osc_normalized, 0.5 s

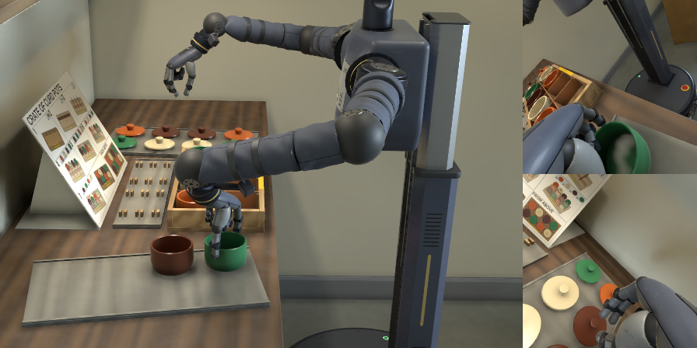R 557 -407 153, 1 1 -100, 98 19 1, 15, tips 15 32 125, 24 61 125, 6 62 125, -10 40 66, -21 39 60. L 386 392 57, 0 1 -100, 41 91 1, 54, tips 15 0 124, 15 -94 125, 7 -43 73, -10 -40 65, -21 -39 59. Base. Camera 327 1789 762, -1 -93 -37, -100 0 2

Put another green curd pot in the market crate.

[0.000, 0.000, 0.000, 0.000, 0.000, 0.000, 0.69, 0.000, 0.000, 0.000, 0.000, 0.000, 0.000, 0.000, 0.000, 0.000, 0.000, 0.000, 0.000, 0.000, 0.000, 0.000, 0.001, -0.039, 0.125, 0.000, 0.001, -0.007, 0.21, -0.003, -0.064, -0.004, 0.003, 0.064, -0.004, 0.000, 0.000, -0.023, 0.000, 0.001, -0.025, 0.003, -0.004, -0.021, 0.000, 0.000, 0.000]
